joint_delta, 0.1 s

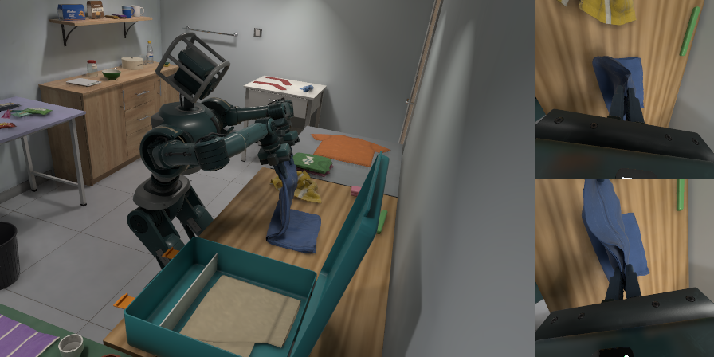R joints 114 34 -96 116 -88 73 -8, 435 -48 1019, 36 21 -91, 93 -1 36, 6. L joints 97 34 -75 118 -97 101 155, 427 93 1018, 36 -1 -93, 89 -30 35, 6. Torso joints 323. Base. Camera 693 -1321 1646, -21 87 -45, 96 28 9

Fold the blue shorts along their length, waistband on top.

R514515505590473503579499 L503505505583505513575495 B500500500
